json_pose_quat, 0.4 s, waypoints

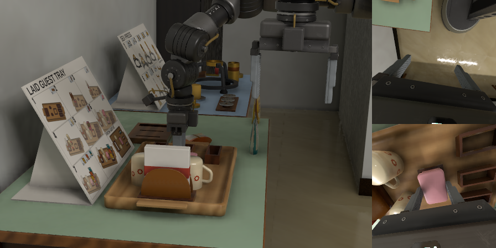R 596 -121 59, 0 -1 -100, -4 -100 1, 57. L 360 321 323, 0 0 -100, -99 15 0, 110. Base. Camera 438 1334 546, 9 -96 -27, -99 -10 2
{"right": {"position": [0.596, -0.121, 0.059], "rotation": [0.003, 1.000, -0.018, 0.000], "gripper": 0.057}, "left": {"position": [0.360, 0.321, 0.323], "rotation": [0.000, -0.652, 0.758, 0.002], "gripper": 0.110}, "base": [0.000, 0.000, 0.000]}

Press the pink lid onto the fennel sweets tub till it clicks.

{"right": {"position": [0.596, -0.120, 0.049], "rotation": [0.003, 1.000, -0.018, -0.001], "gripper": 0.047}}
